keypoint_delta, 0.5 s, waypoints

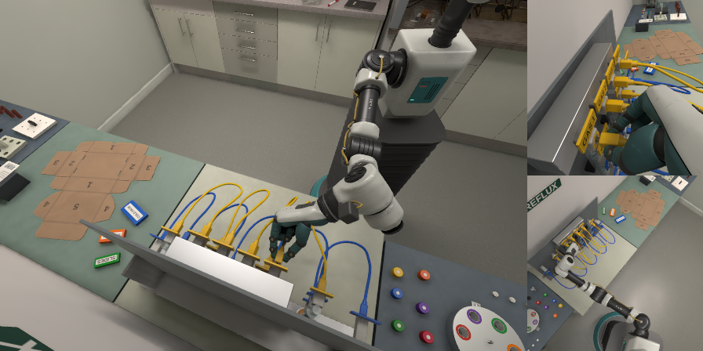R 16 515 151, -31 73 -61, -89 0 45, 2, tips 11 35 124, 16 58 127, 7 46 63, -10 43 55, -22 42 50. Base. Camera 1679, -3 82 57, 100 4 0

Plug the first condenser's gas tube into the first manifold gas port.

R501503492496501502504501497t507532485i507465482m500500499r500500500l500500500 B500500500
